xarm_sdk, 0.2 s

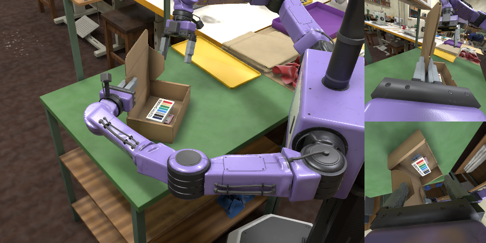R 534 -208 193, 1 57 -82, -93 31 21, 94. L 629 -39 184, -5 -100 -6, -100 5 -2, 9. Base. Camera 226 894 884, 18 -74 -65, -96 -26 3
right.set_servo_cartesian([534.2, -208.2, 192.7, 165.4, 32.2, -116.6])
right.set_gripper_position(850)
left.set_servo_cartesian([628.7, -38.5, 183.9, -161.2, -86.1, -111.8])
left.set_gripper_position(85)
base.move(0.0, 0.0, 0.0)

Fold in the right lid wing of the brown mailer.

right.set_servo_cartesian([515.5, -213.1, 176.2, 172.0, 34.2, -107.8])
left.set_servo_cartesian([607.8, -39.0, 176.8, -109.3, -76.8, -163.0])
left.set_gripper_position(3)
